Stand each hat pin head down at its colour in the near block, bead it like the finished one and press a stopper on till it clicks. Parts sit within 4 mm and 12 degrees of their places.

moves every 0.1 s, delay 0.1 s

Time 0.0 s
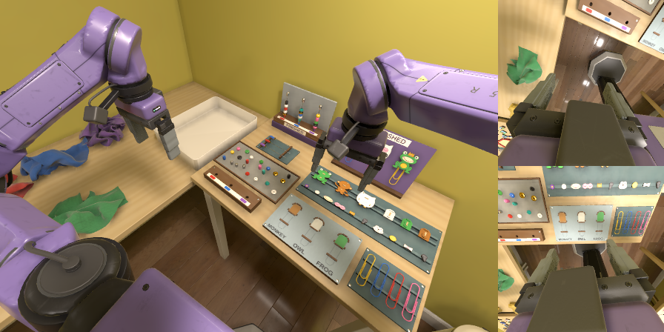C547 R550595328500600500585500448094e581528251 L448586341500600500585500448094e387568298

hold
R500497500 L500497500
R500490500e500491500 L500490500e500491500
R500481500e500482500 L500481500e500482500
R500475500e500474500 L500475499e500475500
R500476499e500474500 L500475499e500474499
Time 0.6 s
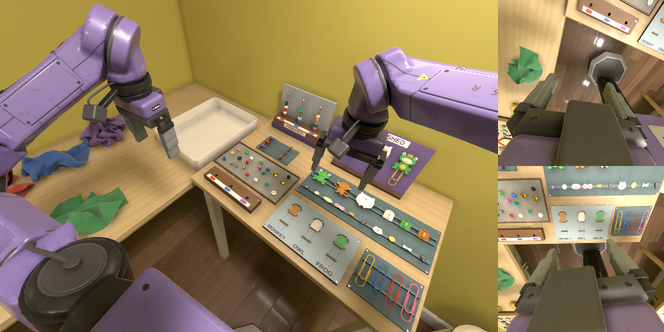C547 R550594328500600500585500448094e581528251 L448585341500600500585500448094e387568298

R500482499e500480500 L500481499e500480499
Le500490500
hold
hold
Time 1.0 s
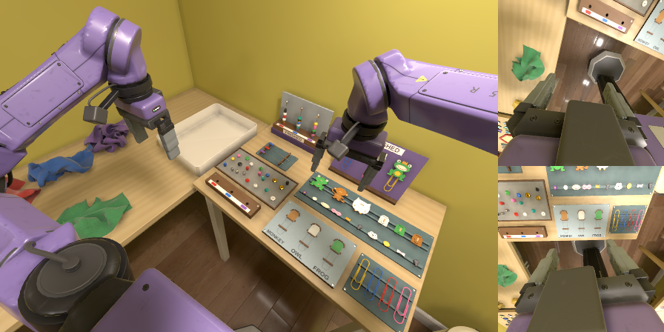C547 R550595328500600500585500448094e581528251 L448586341500600500585500448094e387569299

hold
hold
hold
B506500492
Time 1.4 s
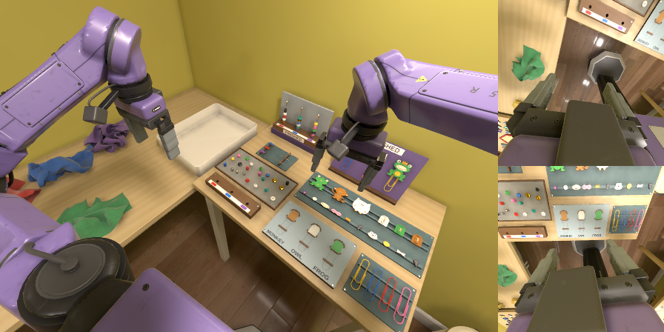C547 R550595328500600500585500448094e581528251 L448586341500600500585500448094e387569299

B518500475
R502501501 L503500502 B532499456
R506503504 B541498444
B542498443
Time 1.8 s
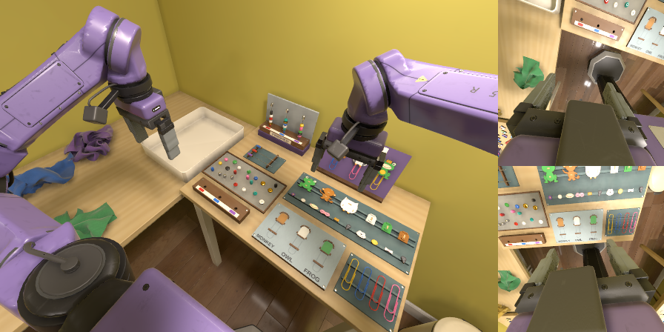C547 R550595328501600501585500448094e581528252 L449586342501600500585500448094e386569296

B535498453
B522499472
hold
R493496494 L493498493
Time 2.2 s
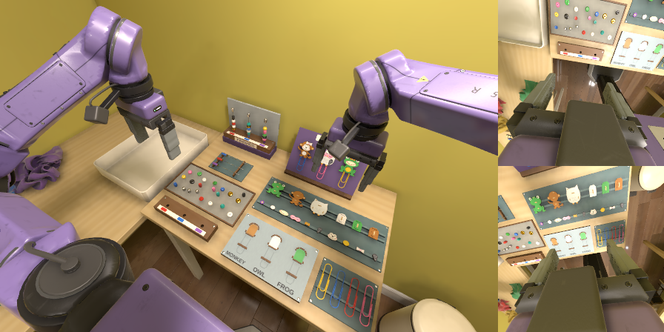C547 R550596327499600499585500448094e579528249 L448586341499600499585500448094e385569297

hold
hold
hold
hold
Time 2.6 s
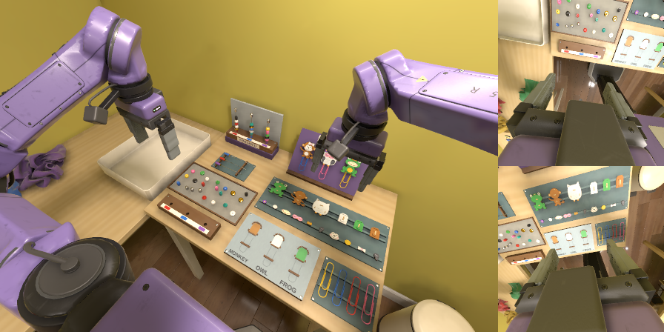C547 R550595328500600500585500448094e582528251 L448586341500600500585500448094e387569299

hold
hold
hold
hold
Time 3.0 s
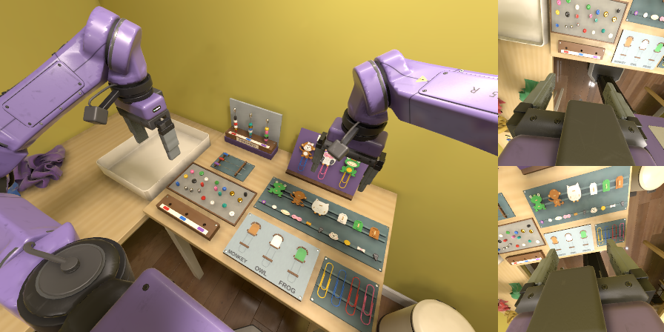C547 R550595328500600500585500448094e582528251 L448586341500600500585500448094e387569299

L501500501
hold
L501503502500502501460
L503509506499506503460
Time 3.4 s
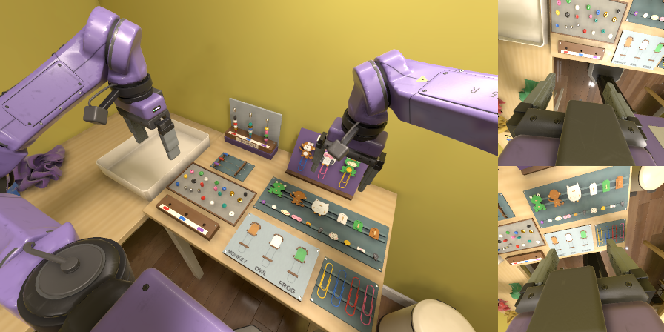C547 R550595328500600500585500448094e581528251 L448586341500600500585500448094e386569299

L506517512498511506460
L509524518498515509462
L509524518498516509500
L507519514499513508500
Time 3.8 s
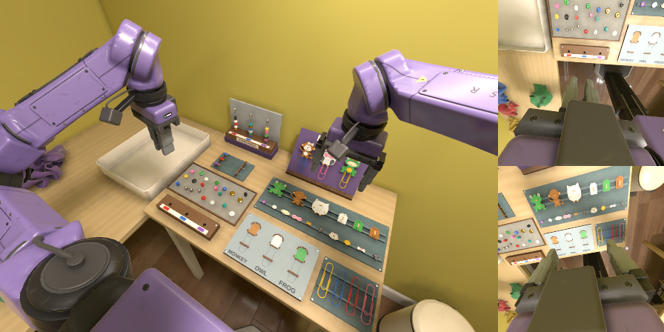C547 R550595328500600500585500448094e581528251 L450592346492600498577505437016e389570303

L505513510499509505500
L504510508500507504500
L504510508499507504500
L504511508499508504500
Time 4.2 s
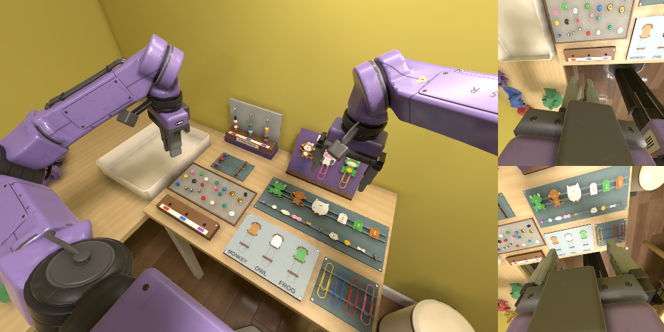C547 R550595328500600500585500448094e581528251 L452597350485599498568509428016e393573310

L506515513499511506500
L508522517498515509500
L510526521498518511500
L511528523498519512500
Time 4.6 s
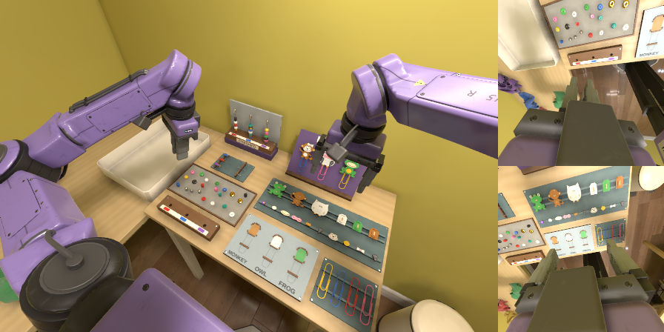C547 R550596328500600500585500448094e582528251 L454605355477597498556512418016e397575314

Re500501500 L511529523498519511500e520495518
L511528523497519511500
L510527524498519511500
L511528523498520511500
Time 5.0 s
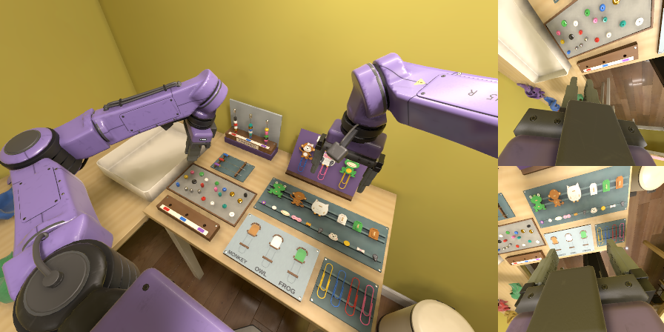C547 R550596328500600500585500448094e581528251 L458614363463593502534516407016e404574321

L511529523498520511500
L511529523497520510500
L511529524497519511500
L512529524498519511500
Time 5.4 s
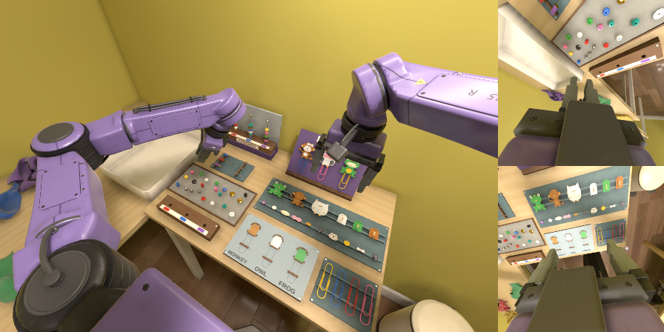C547 R550596328500600500585500448094e581528251 L461624372452587509508515401016e412574327

L512529524498520511500
L512529524498520510500
L512529524497520510500
L513529524497519510500
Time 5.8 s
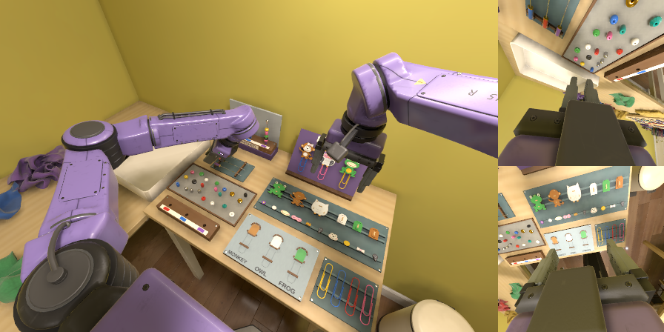C547 R550596328500600500585500448094e581528251 L465634380444581519483511402016e421577332

L513529524497520511500
L513529524498519510500
L513532524498517509500
L514534524499514507500
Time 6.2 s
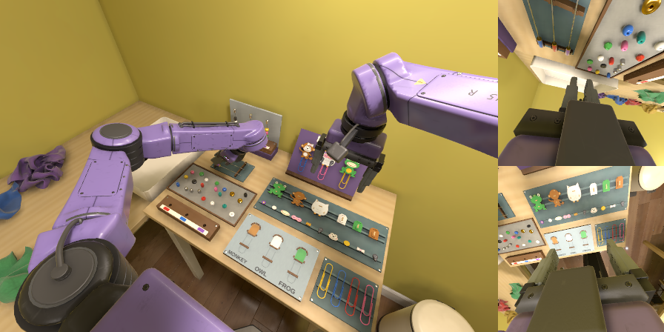C547 R550596328500600500585500448094e581528251 L470644389439574530459504409016e430581335

L512533520499509504500
L510528516
L506518509
hold
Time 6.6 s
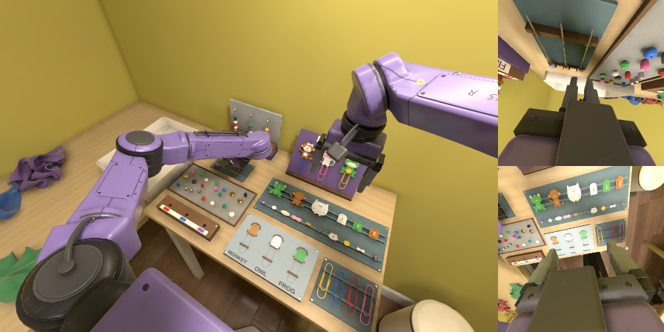C547 R550596328500600500585500448094e581528251 L474655397439571535450500413016e439587337

L501503500
L500501499500500500500
hold
hold
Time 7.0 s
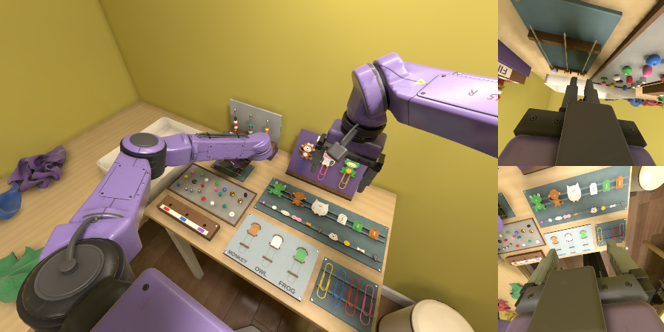C547 R550596328500600500585500448094e582528251 L474656397439571535450500413016e441588337

L500508500
L500515500
L499520500
L499518500
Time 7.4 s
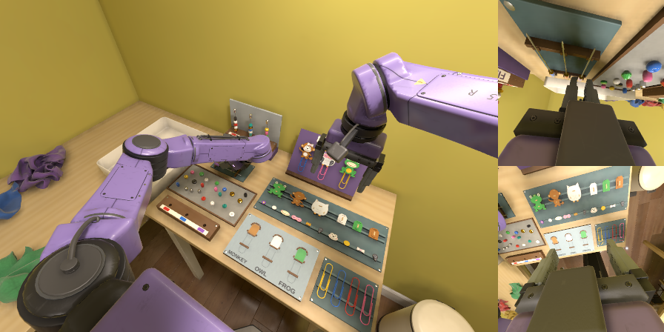C547 R550596328500600500585500448094e581528251 L474660397439571535450500413016e441590337

L499512500
L500506499
hold
hold
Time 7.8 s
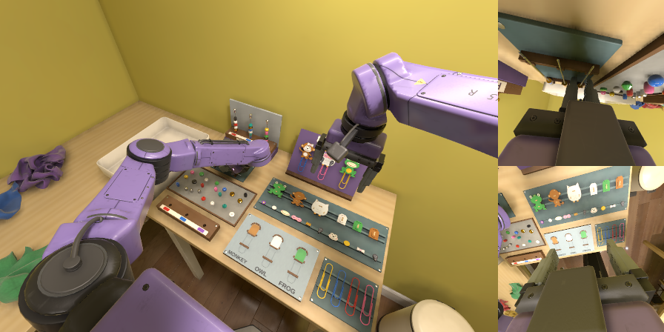C547 R550596328500600500585500448094e581528251 L474664397439571535450500413016e442592336

hold
L500500500500501500484
hold
hold
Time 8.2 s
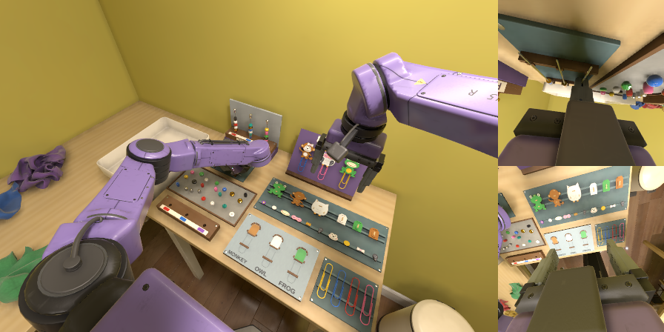C547 R550596328500600500585500448094e581528251 L474664397439571536450500414001e442592336

hold
L500493500
L500481499
L499471495498500497500
L498470487494502493500
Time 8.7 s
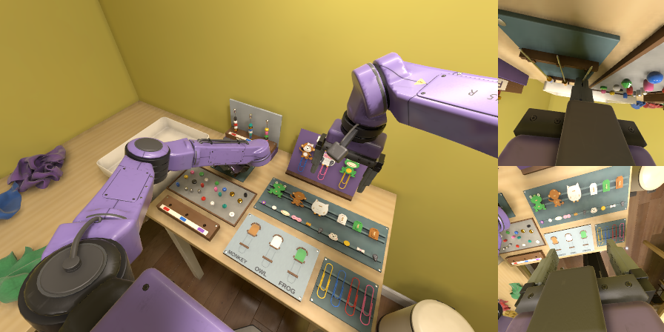C547 R550596328500600500585500448094e581528251 L474662397439571536449500414001e441591336

L497477479489503489500
L496487473486504486500
L495494470485504485500
L495497469485505484500
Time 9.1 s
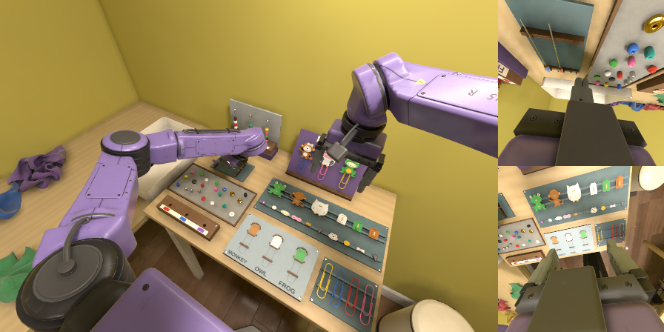C547 R550596328500600500585500448094e581528251 L473653391449580530447497416001e431585335

L495497469485505484500
L496497468484505483500
L496497468484504483500
L496496467484504483500
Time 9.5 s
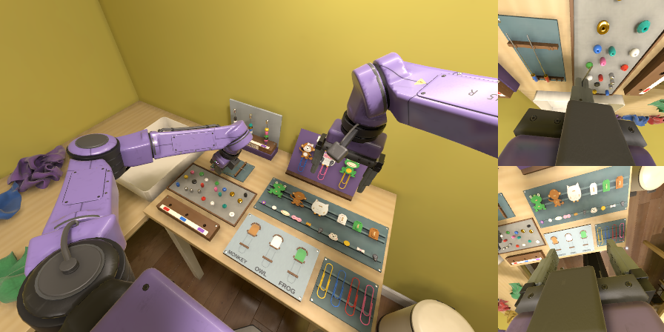C547 R550596328500600500585500448094e581528251 L471652380467593517440494420001e418584330

L495496468484504484500
L495495468484505484500
L496495468484505483500
L496495467484505483500
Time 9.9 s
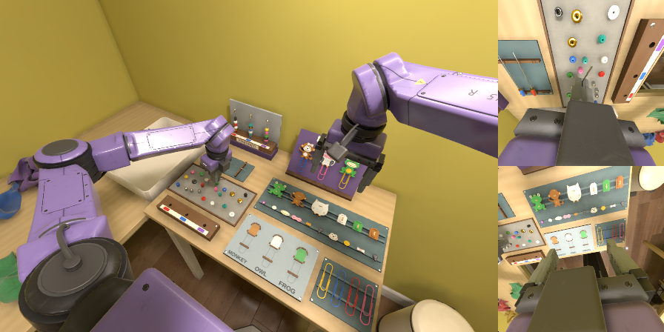C547 R550596328500600500585500448094e582528251 L470650368487599500435491425001e407582324

L496494467484505483500
L495494467484505484500
L495493468484505484500
L495493468485504483500
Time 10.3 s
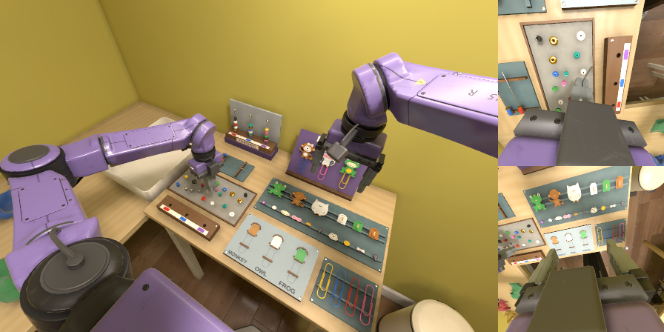C547 R550596328500600500585500448094e582528251 L469648357507598481428492431001e399580317

L495492468485504483500
L495492468484504483500
L495492467484505484500
L495492468484505484500
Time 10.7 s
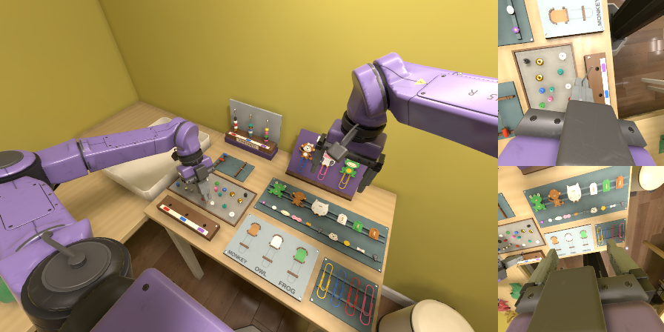C547 R550596328500600500585500448094e582528251 L467645345525589463423495436001e393577310

L495495470486505485500
L495502475488504487500
L496511482491503491500
L498518489494502495500
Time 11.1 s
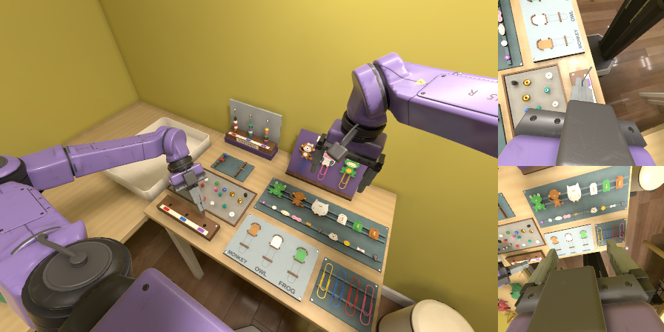C547 R550596328500600500585500448094e582528251 L465644335538576447419499441001e390576305

L500517495
L500511499499500499500
hold
hold
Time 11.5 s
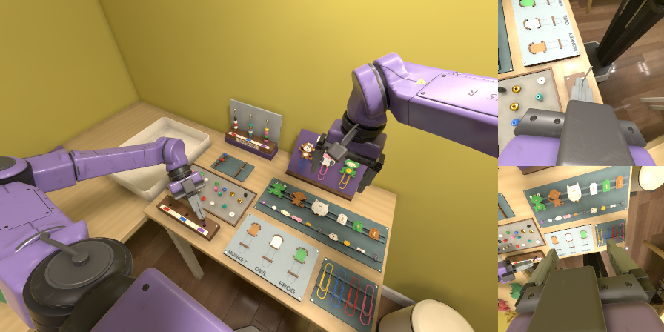C547 R550596328500600500585500448094e581528251 L465649332541571442418500443001e391577306

hold
L500502500
L500504500
L500505500
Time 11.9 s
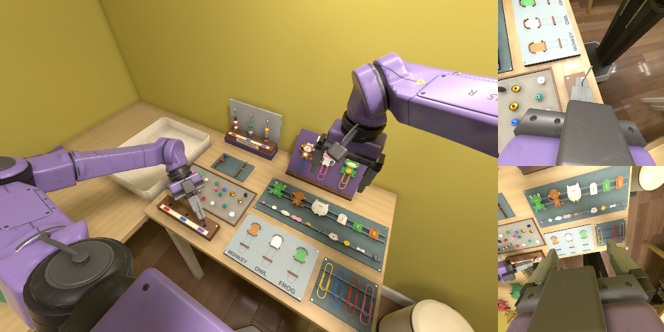C547 R550596328500600500585500448094e582528251 L465649332541571442418500442001e391577306

L500504500
L500505500
L500507500
L500509500
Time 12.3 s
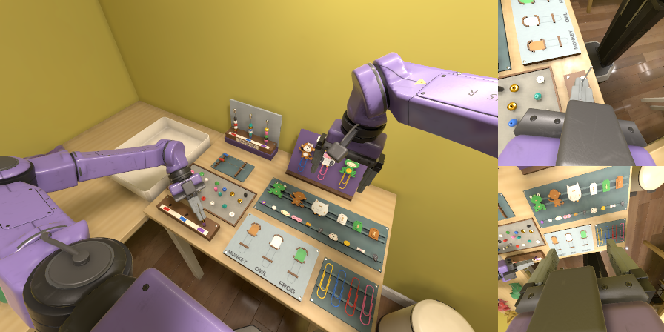C547 R550596328500600500585500448094e582528251 L465651332541571442418500442001e391577307

L500510500
L500507499
L500504499
hold
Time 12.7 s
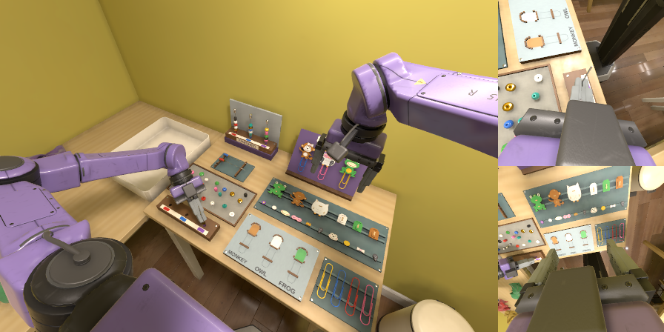C547 R550596328500600500585500448094e582528251 L465654332541571442418500442001e392578308

L500500500
hold
L500500500500500500515
hold
hold
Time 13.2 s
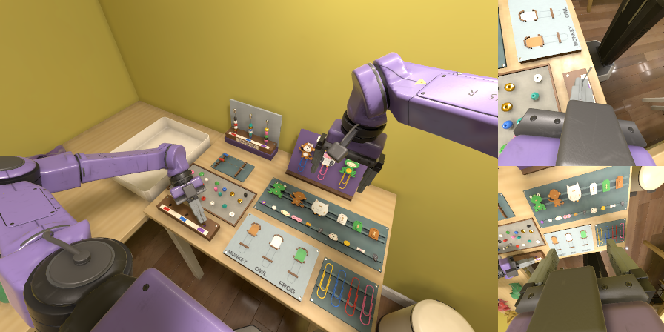C547 R550596328500600500585500448094e581528251 L465655332541571442418500442006e392578308

hold
L499499502
L493496511
L487493522501500501500
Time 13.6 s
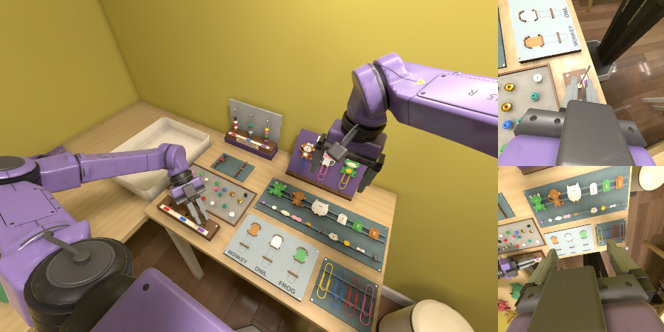C547 R550596328500600500585500448094e581528251 L464655332541571442418500442015e392578308

L488493532505499505500
L495495537509497510500
L503498537513496514500
L509500535514495516500e509506511
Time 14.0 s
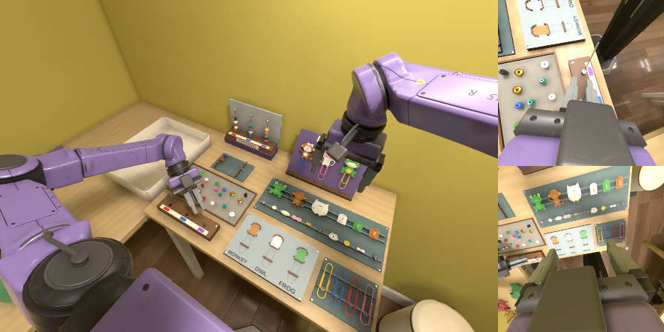C547 R550596328500600500585500448094e582528251 L461653342538575446419499441015e393579309

L511501533515495516500e511507512
L511501532515495516500e512507513
L510500533516495516500e514506514
L510500532516495516500
